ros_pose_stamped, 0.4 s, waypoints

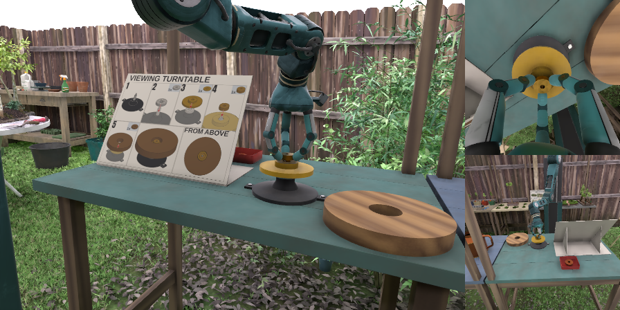R 480 -164 95, -4 -1 -100, -91 -40 4, 28, tips 0 -23 152, 19 11 152, -19 11 153. Base. Camera -187 -343 239, 88 41 -22, 43 -90 3
pose: {position: {x: 0.4798, y: -0.1644, z: 0.0952}, orientation: {x: 0.837, y: -0.547, z: -0.015, w: 0.014}}
gripper: {position: 0.0284}
thumb: {thumb_x: 0.0000, thumb_y: -0.0233, thumb_z: 0.1522}
index: {index_x: 0.0191, index_y: 0.0110, index_z: 0.1521}
middle: {middle_x: -0.0192, middle_y: 0.0111, middle_z: 0.1527}
base: {forward: 0.0000, left: 0.0000, turn_left: 0.000}

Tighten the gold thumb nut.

pose: {position: {x: 0.4786, y: -0.1647, z: 0.0954}, orientation: {x: 0.949, y: -0.314, z: -0.010, w: 0.021}}
gripper: {position: 0.0427}
thumb: {thumb_x: 0.0000, thumb_y: -0.0301, thumb_z: 0.1522}
index: {index_x: 0.0266, index_y: 0.0156, index_z: 0.1517}
middle: {middle_x: -0.0256, middle_y: 0.0153, middle_z: 0.1523}
